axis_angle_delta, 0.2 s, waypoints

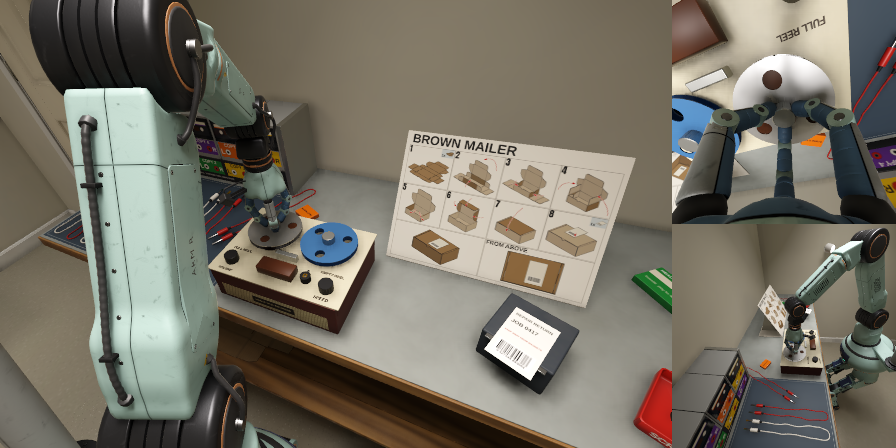R 406 140 945, -1 0 -100, 81 58 -1, 21, tips 0 -18 146, 17 8 146, -16 10 146. Base. Camera -108 -242 1454, 69 31 -65, 33 -94 -8

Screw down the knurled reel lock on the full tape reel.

position: 0.1 0.0 0.1; rotation: -0.01 -0.02 -1.00 26.5; gripper: 0.6; thumb: 0.0 2.0 -1.1; index: -2.7 -1.2 -1.7; middle: 2.4 -1.6 -1.6
base: 0.0 0.0 0.0
